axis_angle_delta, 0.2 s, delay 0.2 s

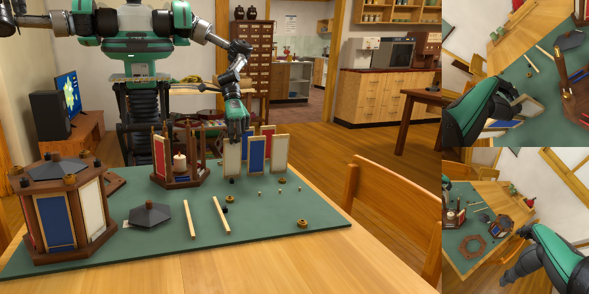R 443 -303 558, 0 1 -100, 94 35 1, 96, tips 15 -12 123, 21 106 124, 4 106 125, -13 107 122, -28 104 102. L 556 305 156, 0 0 -100, -100 0 0, 7, tips 16 -40 124, 22 -62 124, 4 -62 123, -10 -40 66, -21 -39 60. Base. Camera 1469 52 468, -92 21 -34, 23 97 0

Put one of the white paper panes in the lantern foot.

left position: 0.0 0.0 1.4; rotation: 0.24 -0.25 0.94 0.1; gripper: 0.0; thumb: 0.0 -1.4 -0.5; index: -0.1 0.6 -0.2; middle: 0.1 0.7 -0.3; ring: 0.0 0.0 0.0; little: 0.0 0.0 0.0
base: 0.0 0.0 0.0
